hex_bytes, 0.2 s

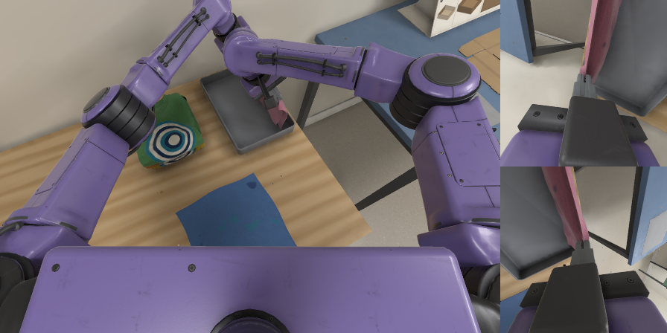R 73 531 453, 42 88 21, 79 -47 40, 2. L -1 530 594, 41 88 21, -79 47 -40, 2. Base. Head 0 66. Camera 657, 0 91 41, 100 0 0

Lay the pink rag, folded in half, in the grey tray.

807732854800800800F7C8028CC85F800800800F81800800800800800
